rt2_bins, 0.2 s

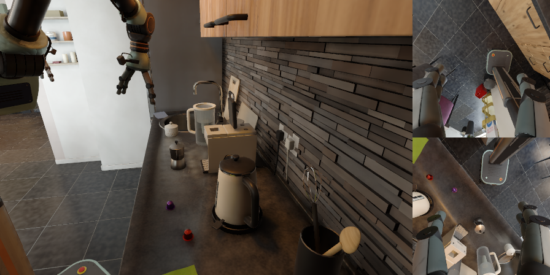R 356 -330 420, -15 13 -98, -13 98 15, 126, tips 0 -75 146, 12 73 147, -12 73 147. L 314 326 438, 0 0 -100, 0 -100 0, 126, tips 0 75 145, 12 -74 147, -12 -74 147. Camera -149 -1027 605, 73 56 -40, 60 -80 -2

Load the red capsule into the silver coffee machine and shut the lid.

0 141 137 93 143 128 130 33 128 137 128 128 119 128 128 119 128 128 128 128 128 128 128 0 128 128 128 128 128 128 128 128 128
